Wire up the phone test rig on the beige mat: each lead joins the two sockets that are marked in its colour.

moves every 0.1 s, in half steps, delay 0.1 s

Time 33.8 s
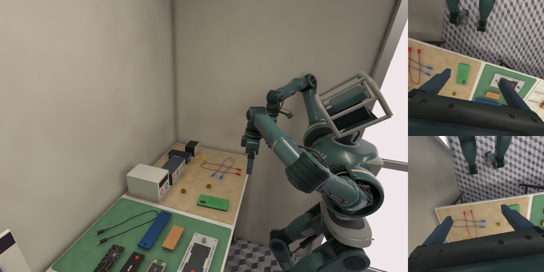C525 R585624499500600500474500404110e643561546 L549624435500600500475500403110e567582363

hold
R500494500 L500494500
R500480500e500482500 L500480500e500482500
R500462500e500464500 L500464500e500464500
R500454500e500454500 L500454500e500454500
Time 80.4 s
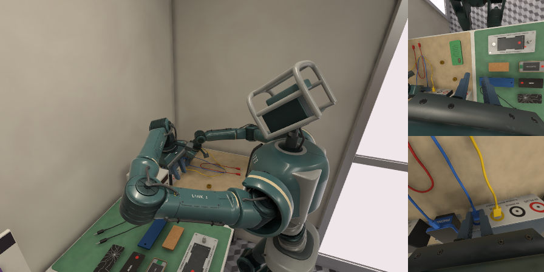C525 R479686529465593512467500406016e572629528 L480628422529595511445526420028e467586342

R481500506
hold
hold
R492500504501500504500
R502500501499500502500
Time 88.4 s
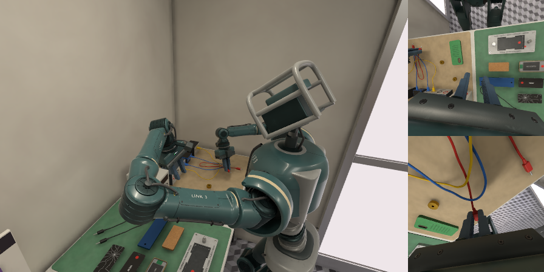C525 R536679503516594470589499545011e600625535 L480628422529595511445526420028e467586342

R429486447498570499500
R430488449500570500500
R430490449500570500500
R430494451500570500500e458502494
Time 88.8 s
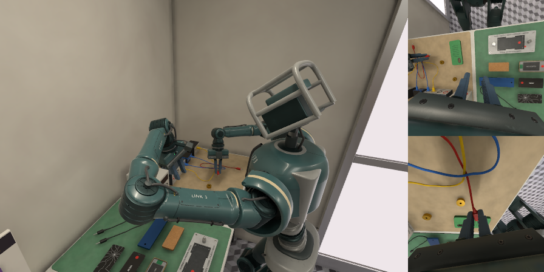C525 R521676492499594466600499496011e592627534 L480628422529595511445526420028e467586342

R429496453498572499500
R429496453498572499500
R430498451500570500500
R429502453500570500500
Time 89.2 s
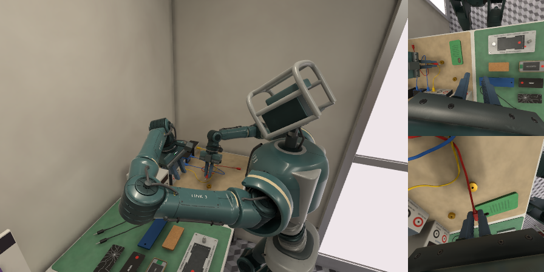C525 R508676483485594470588499453011e584627532 L480628422529595511445526420028e467586342

R431504454500572500500
R432506456498572499500
R433506454498570499500
R435506455500570500500
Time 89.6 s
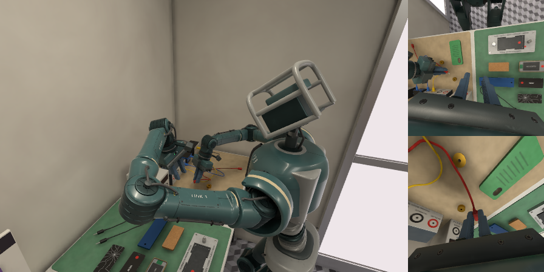C525 R493676473472594482553499415011e570630527 L480628422529595511445526420028e467586342

R435508455500570500500
R434512459500570500500e419506439
R433518461498568499500e423504434
R437526468499558502500e436510434
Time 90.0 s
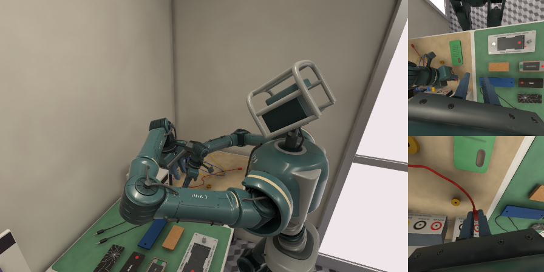C525 R477679463466594500499500400011e549632512 L480628422529595511445526420028e467586342

R444532479499544502500
R455536489500532500500
R466532495500520500500
R482520498500510500500
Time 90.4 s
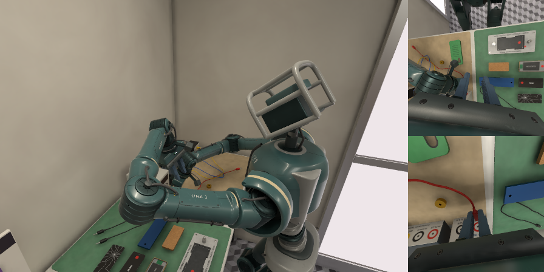C525 R466685459468594510470500405011e541635501 L480628422529595511445526420028e467586342

hold
R500500500
hold
hold
R491498509
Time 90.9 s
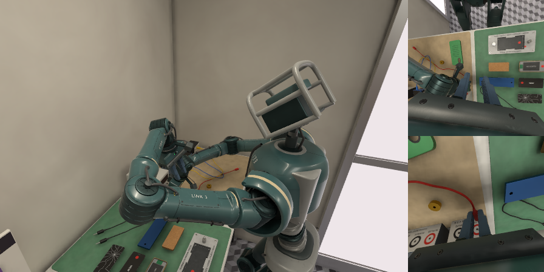C525 R464687459468594511467500406011e540636500 L480628422529595511445526420028e467586342

R480498521
R476498521499500502500
R480498515
R484498509
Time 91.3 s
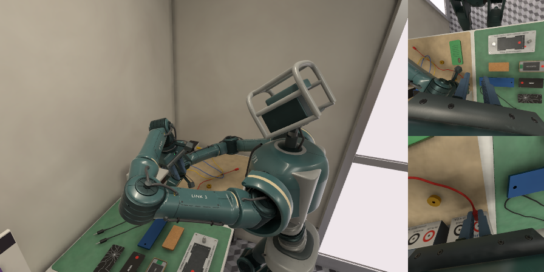C525 R461687462467594511467499405011e540635500 L480628422529595511445526420028e467586342

R485498506
R485500506
R484500505
R481498506501500503500
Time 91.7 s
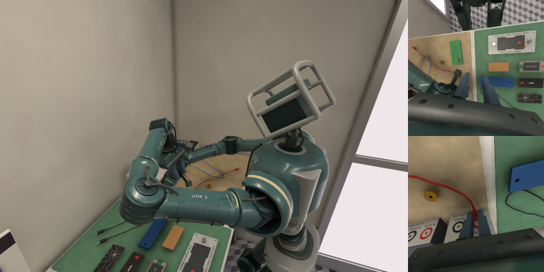C525 R458687464468594511467499405011e539635498 L480628422529595511445526420028e467586342

R479498506
R477498507503500505500
R474500508
R478500508
